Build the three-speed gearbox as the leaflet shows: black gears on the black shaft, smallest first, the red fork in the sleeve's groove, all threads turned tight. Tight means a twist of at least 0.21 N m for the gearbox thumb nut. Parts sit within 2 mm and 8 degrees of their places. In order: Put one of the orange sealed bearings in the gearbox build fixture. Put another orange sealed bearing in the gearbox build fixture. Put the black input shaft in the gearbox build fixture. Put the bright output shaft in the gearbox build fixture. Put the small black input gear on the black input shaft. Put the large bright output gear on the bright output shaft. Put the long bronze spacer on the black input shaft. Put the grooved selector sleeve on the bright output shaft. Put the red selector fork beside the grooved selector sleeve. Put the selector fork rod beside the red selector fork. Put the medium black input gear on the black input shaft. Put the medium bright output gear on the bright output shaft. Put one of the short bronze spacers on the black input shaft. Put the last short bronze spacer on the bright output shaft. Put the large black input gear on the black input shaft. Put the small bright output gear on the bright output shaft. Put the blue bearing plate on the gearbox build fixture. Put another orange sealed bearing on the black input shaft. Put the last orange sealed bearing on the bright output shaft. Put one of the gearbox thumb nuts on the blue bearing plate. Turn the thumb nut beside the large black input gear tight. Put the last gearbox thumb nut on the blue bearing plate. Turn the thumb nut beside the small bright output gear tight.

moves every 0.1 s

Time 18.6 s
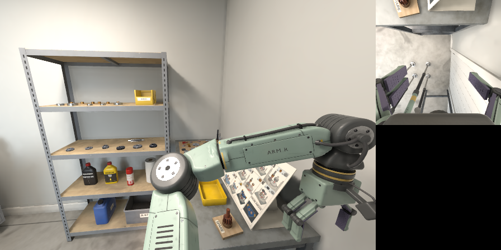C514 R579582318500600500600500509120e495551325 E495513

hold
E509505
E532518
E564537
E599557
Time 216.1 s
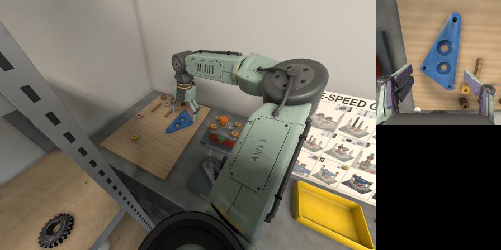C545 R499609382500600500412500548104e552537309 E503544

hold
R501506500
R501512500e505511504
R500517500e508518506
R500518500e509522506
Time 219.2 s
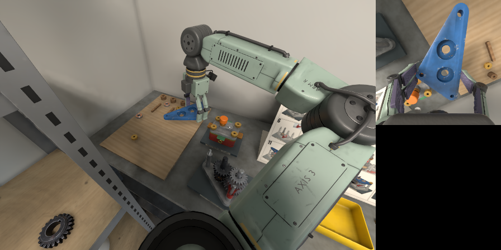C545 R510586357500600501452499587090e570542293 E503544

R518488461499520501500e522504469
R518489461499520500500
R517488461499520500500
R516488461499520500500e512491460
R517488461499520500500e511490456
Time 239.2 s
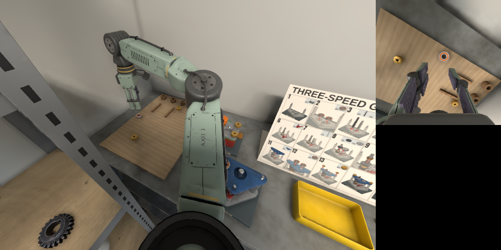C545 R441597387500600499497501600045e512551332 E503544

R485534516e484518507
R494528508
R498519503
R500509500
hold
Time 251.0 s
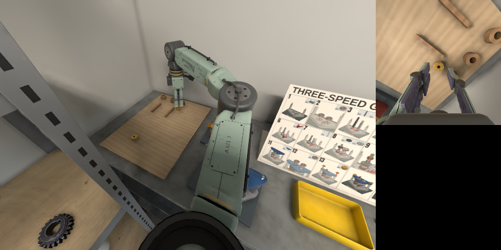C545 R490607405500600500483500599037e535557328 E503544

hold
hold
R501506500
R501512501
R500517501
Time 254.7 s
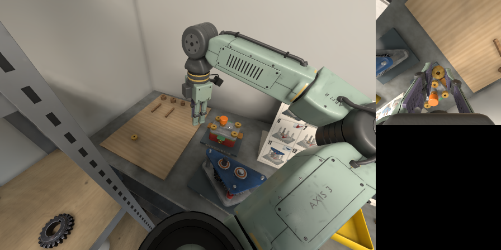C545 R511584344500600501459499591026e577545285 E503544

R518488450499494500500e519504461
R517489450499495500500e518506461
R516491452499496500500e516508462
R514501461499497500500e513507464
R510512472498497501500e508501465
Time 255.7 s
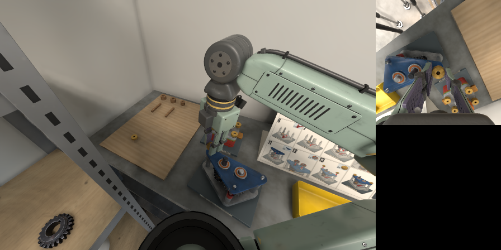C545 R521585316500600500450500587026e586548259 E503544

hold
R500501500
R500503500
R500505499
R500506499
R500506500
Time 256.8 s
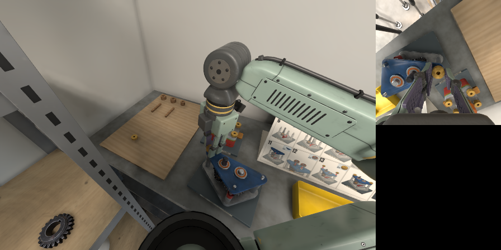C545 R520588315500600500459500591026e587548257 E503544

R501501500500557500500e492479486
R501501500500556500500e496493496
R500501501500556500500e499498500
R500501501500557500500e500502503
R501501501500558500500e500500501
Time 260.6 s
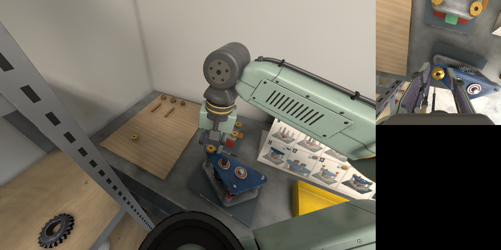C545 R521588315500600500599500484035e587551260 E503544

R500500500500441500500e499497498
R500500500500442500500e501503501
R500500500500442500500e501502501
R500500500500442500500e500500500
R500500500500442500500e500498498
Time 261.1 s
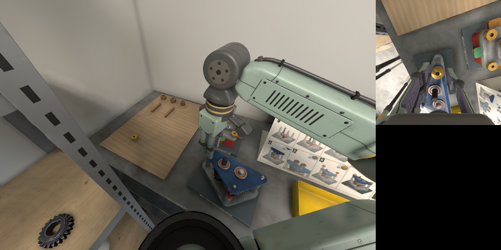C545 R521588315500600500563500577035e587551260 E503544

R500500500500443500500e500500500
R500500500500442500500e500498498
R500500500501442500500e500501500
R500500500500442500500e501502501
R500500500500442500500e501502501
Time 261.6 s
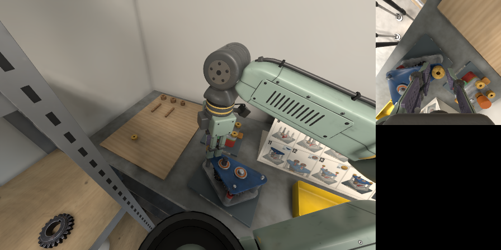C545 R521588315500600500467500594035e587551260 E503544

R500500500500442500500e500498498
R500500500500443500500e500498498
R500500500500443500500e500502502
R500500500500442500500e500501500
R500500500500442500500e500500500
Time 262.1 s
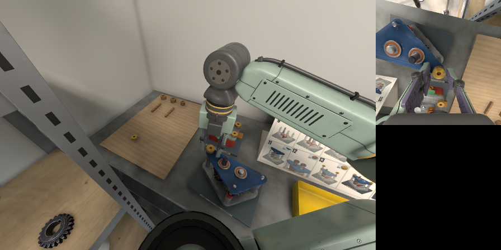C545 R521588315500600500402500520035e587551260 E503544

R500500500500442500500e501503502
R500500500500443500500e503511507
R500500500500447500465e504520514
R500500500500467500500
R500500500500493500500
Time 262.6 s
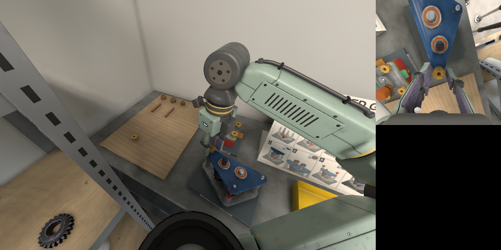C545 R521588315500600500423500436030e588557264 E503544

R500500500500523500500e498485489
R501500501500546500500e495471478
R501500501500557500500e491463473
R501500501500560500500
R501500501500560500500e492477484
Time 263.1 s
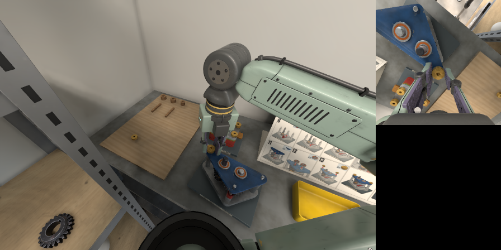C545 R520588315499600500400499501026e586545255 E503544

R502500501500560500500e496491494
R502500501500559500500e500501501
R502500501500559500500e500501501
R502500501500559500500e500502502
R502500501500559499500e499498500
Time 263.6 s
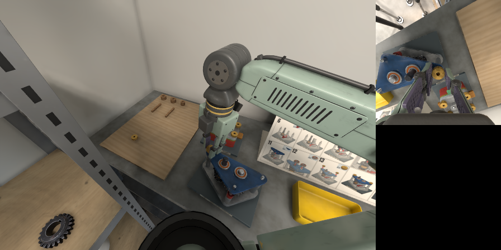C545 R520588315499600500451499587026e585543254 E503544

R502500500500558499500e500500500
R502499500500560500500e499499499
R502499500500560500500e499499500
R502499500500559500500e500501502
R502499500499559500500e500501502
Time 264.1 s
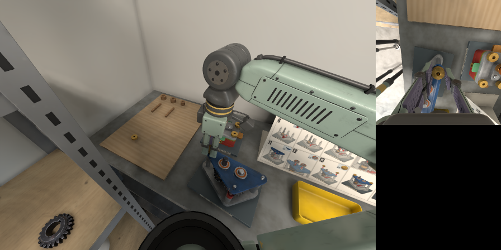C545 R520588315500600501548500588026e585544254 E503544

R502499500499560500500e498496498
R501499500500559500500e498497499
R501499500500560500500e499498500
R501499500499558500500e500499501
R501499500499558500500e500501502
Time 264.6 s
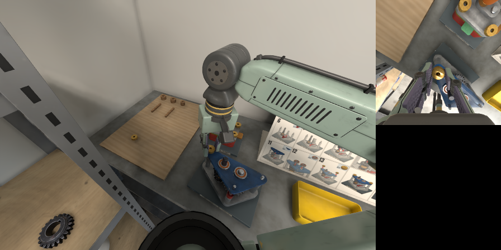C545 R520588315500600500600500504026e585543254 E503544

R501499500500560500500e500501501
R501499500500560500500e501502501
R501499500500558500500e499499499
R501499500500557500500e498497498
R501499500500558500500e499497497
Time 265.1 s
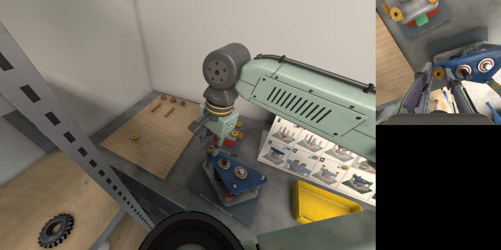C545 R520588315500600500554500416026e585543254 E503544

R501499500500559500500e500500501
R501499500500559500500e500501501
R501499501500554500500e500501501
R501499501500535500500e500501501
R501499501500515500500
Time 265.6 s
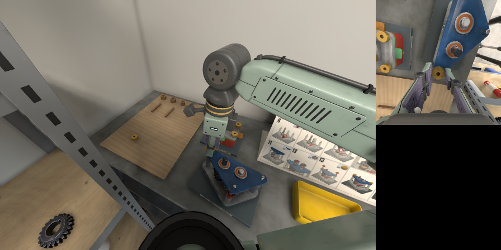C545 R520588315500600500466500406026e585543254 E503544

hold
hold
R500500500
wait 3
R501499500500498500510
R501499501500493500509
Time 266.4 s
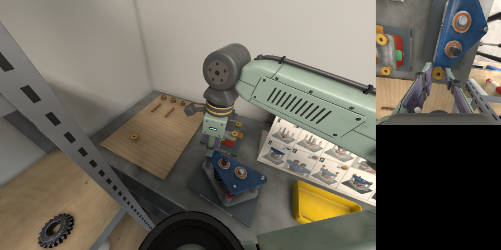C545 R521588315500600500466500406028e585543254 E503544

R501499501500474500500
R500500500500455500500e506519514
R500500500500445500500e505518513
R500500500500443499500e502509508
R500500500500441500500e501504503
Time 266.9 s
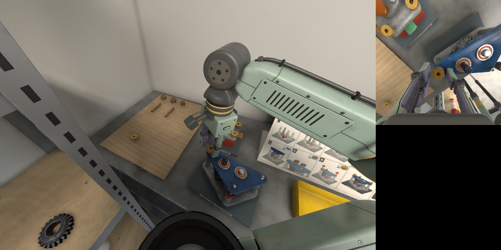C545 R521588315500600500547500412035e587551259 E503544

R500500500500442500500e499497499
R500500500500442500500e500499500
R500500500500443500500e500502503
R500500500500442500500e500502502
R500500500500443500500e499497498
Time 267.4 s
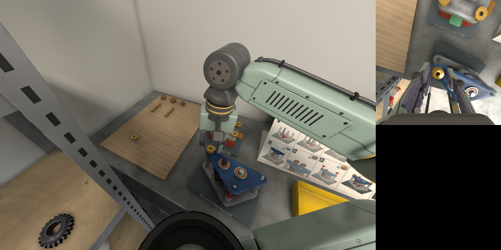C545 R521588315500600500600500494035e587552260 E503544

R500500500500442500500e499497498
R500500500500442500500e500501501
R500500500500442500500e500501501
R500500500500442500500e500500500
R500500500500443500500e500499499
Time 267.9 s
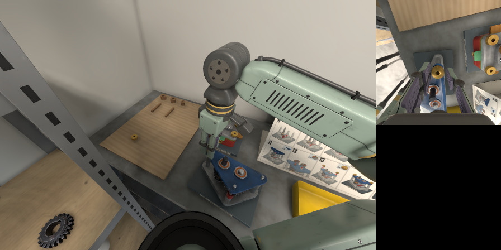C545 R521588315500600500556500583035e587551260 E503544

R500500500500441500500e501501500
R500500500501443500500e500499498
R500500500501442500500e500500499
R500500500500443500500e500501501
R500500500500443500500e499501502
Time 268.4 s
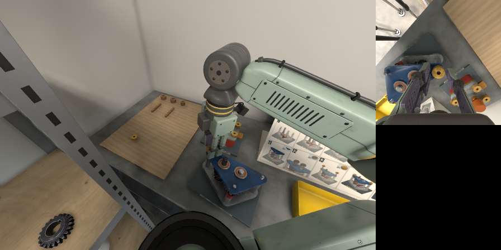C545 R521588315500600500457500590035e588551259 E503544

R500500500500443500500e499498499
R500500500500443500500e500498498
R500500500500442500500e500502502
R500500500500443500500e500501501
R500500500500442500500e500500500
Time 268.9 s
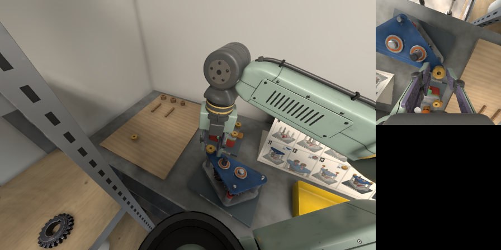C545 R521588315500600500400500509035e587551260 E503544

R500500500500443500500e500498499
R500500500500443500500e502510508
R500500500500447500465e504522516
R500500500500466500500
R500500500500494500500
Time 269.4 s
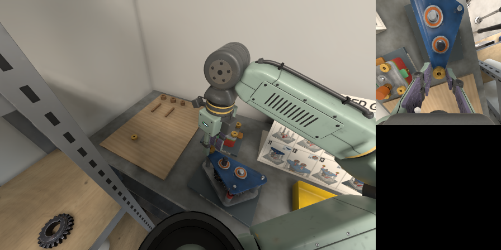C545 R520588315500600500424500435029e588557264 E503544

R500500500500523500500e498485489
R501500501500546500500e495470477
R501500501500557500500
R501500501500559499500
R501500501500560499500e492476484
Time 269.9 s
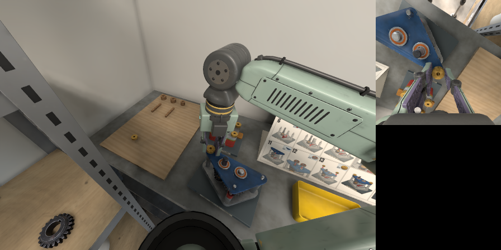C545 R520588315499600500401500511026e586546256 E503544

R502500501500559499500e496488492
R502499501500560499500e499498499
R502499501500559499500e500500500
R502499501500560499500e501501501
R502499501500560499500e499496499
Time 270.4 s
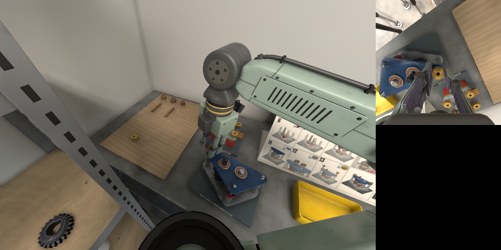C545 R520588315499600500459500591026e585543254 E503544

R502499501500560499500e500499500
R502499500500559499500e499498500
R502499500500558500500e499499500
R502499500500559500500e499497499
R502499500499559500500e500500501
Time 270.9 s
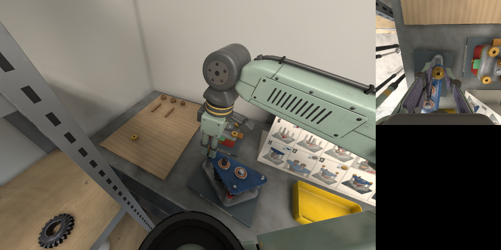C545 R520588315500600501557500582026e585543254 E503544

R502499500499559500500e499498500
R502499500499560500500e499499500
R501499500500559500500e499499500
R501499500500560500500e500501501
R501499500499559500500e501502502
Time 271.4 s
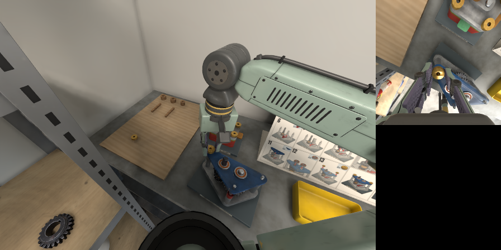C545 R520588315500600500600500493026e585543254 E503544

R501499500499559500500e500500501
R501499500500559500500e501502501
R501499500500558500500e500499499
R501499500500558500500e499497497
R501499500500558500500e498497498
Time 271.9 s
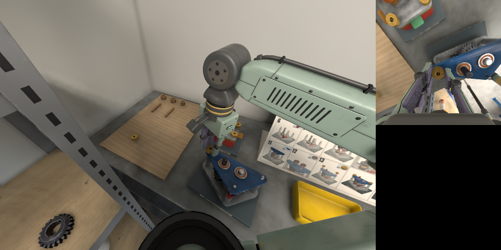C545 R521588315500600500545500411026e585543254 E503544

R501499500500559499500e500501501
R501499500500558499500e500500501
R501499501500554500500e500500501
R501499501500536500500e500500501
hold
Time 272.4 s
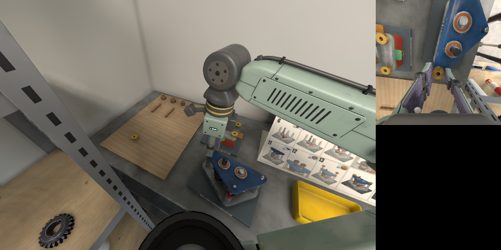C545 R520588315500600500464500407026e585544254 E503544

hold
hold
R500500500
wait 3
R501499501500498500510
R501498501500493500509
R501498501500474500500
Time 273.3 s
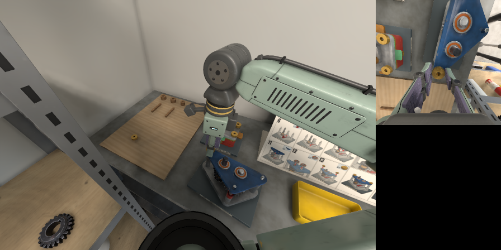C545 R521588315500600500468500405031e585544254 E503544

R500500500500455500500e505518514
R500501500500445500500e505518513
R500500500500443499500e502508507
R500500500500442500500e500501502
R500500500500443500500e499497499
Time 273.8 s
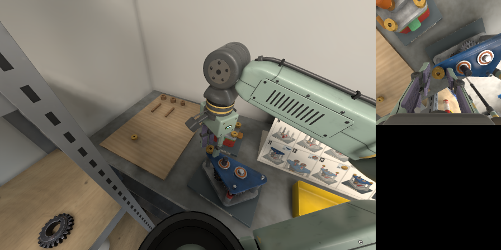C545 R521588315500600500556500417035e587551259 E503544

R500500500500443500500e500501501
R500500500500441500500e500500500
R500500500500443500500e500500500
R500500500500442500500e500499500
R500500500500442500500e500501501
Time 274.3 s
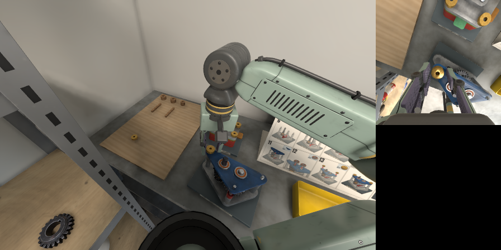C545 R521588315500600500600500505035e587551259 E503544

R500500500500442500500e499497498
R500500500500443500500e500500500
R500500500500442500500e501503502
R500500500500442500500e501502501
R500500500500443500500e500497497
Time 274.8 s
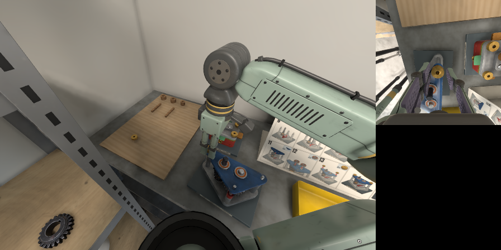C545 R521588315500600500547500588035e587551260 E503544

R500500500501443500500e499497497
R500500500500443500500e501503501
R500500500500443500500e500501501
R500500500500441500500e500500500
R500500500500442500500e500499499
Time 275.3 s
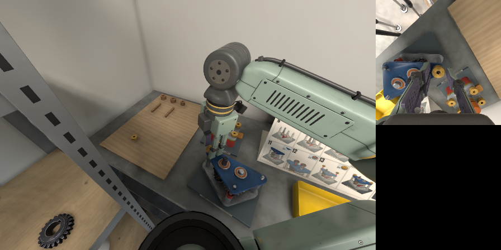C545 R521588315500600500449500586035e587551259 E503544

R500500500500442500500e500501501
R500500500500442500500e500498498
R500500500500442500500e500500500
R500500500500442500500e501503502
R500500500500443500500e501503502
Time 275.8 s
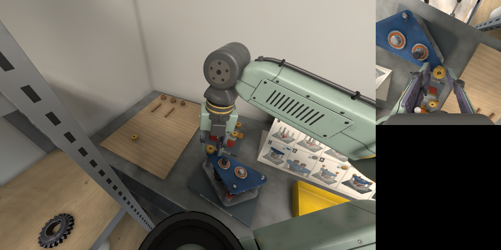C545 R521588315500600500400500500035e587551260 E503544

R500500500500442500500e502511509
R500500500500447500465e504521515
R500500500500466500500
R500500500500493500500
R500500500500524500500e498485489
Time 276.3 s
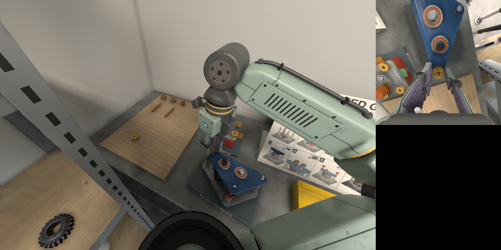C545 R520588315500600500423500436026e589557264 E503544

R501500501500546500500e495470478
R501500501500557499500e491463474
R501500501500559499500
R502500501500559500500e493479484
R502500501500559500500e497491493
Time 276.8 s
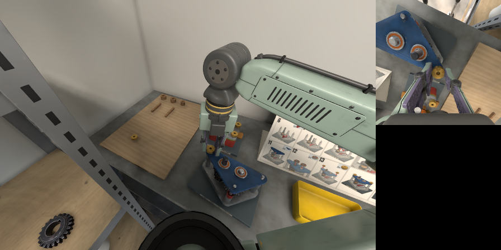C545 R520588315499600500402499522026e585543254 E503544

R502500501500559499500e500499500
R501499500500559499500e500500501
R501499500500560499500e501502502
R502499500500559500500e499498499
R502499500500560500500e498495497
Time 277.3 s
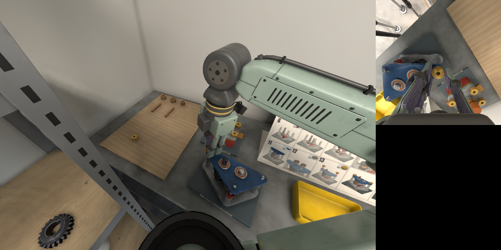C545 R520588315499600500469499595026e585544254 E503544

R502499500500559499500e498495498
R501499500499559499500e500500502
R501499500499559500500e499499501
R501499500500559500500e500501501
R501499500500560500500e499498499
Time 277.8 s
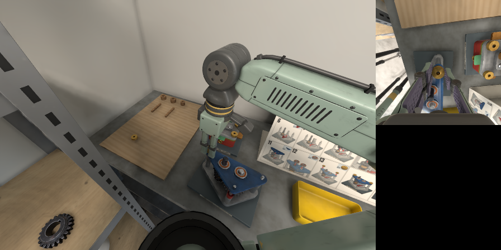C545 R520588315500600500565500576026e585543254 E503544

R501499500500559500500e500500501
R501499500500560500500e500499500
R501499500499558500500e500500501
R501499500500559500500e500501502
R501499500500558500500e500501501
